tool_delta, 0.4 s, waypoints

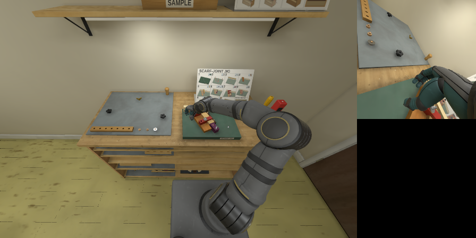R 72 564 519, 0 100 3, -49 -2 87, 38, tips 13 14 105, 20 64 105, 5 64 106. Base. Head 0 49. Camera 1544, 0 75 66, 100 0 0

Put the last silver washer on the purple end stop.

R671571503502501500501t500500500i500500500m500500500
